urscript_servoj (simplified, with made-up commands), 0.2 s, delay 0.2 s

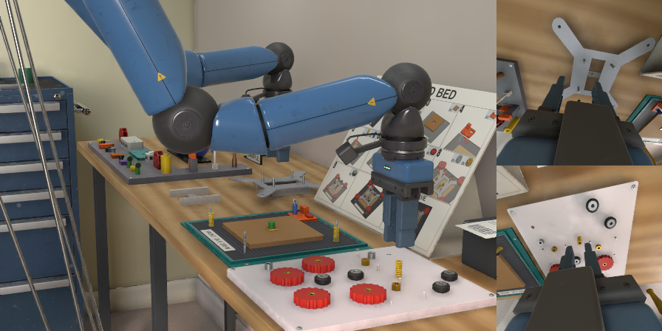R joints 17 19 85 0 -104 -17, 530 -355 66, 0 1 -100, 0 -100 -1, 22. L joints 9 34 61 0 -95 -10, 628 306 68, 0 0 -100, -2 -100 0, 54. Torso joints 727. Base. Camera -97 -1289 405, 37 91 -20, 93 -38 0
right: servoj([0.3029, 0.3345, 1.4812, 0.0054, -1.8161, -0.2988])
right: rq_move(195)
left: servoj([0.1647, 0.6000, 1.0564, 0.0003, -1.6558, -0.1816])
left: rq_move(109)
set_torso([0.727])
set_base([0.000, 0.000, 0.0000])

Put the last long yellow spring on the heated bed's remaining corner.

right: servoj([0.3004, 0.3381, 1.4571, -0.0041, -1.7981, -0.2978])
left: servoj([0.1645, 0.6006, 1.0554, 0.0001, -1.6556, -0.1814])
set_base([0.000, 0.000, 0.0002])
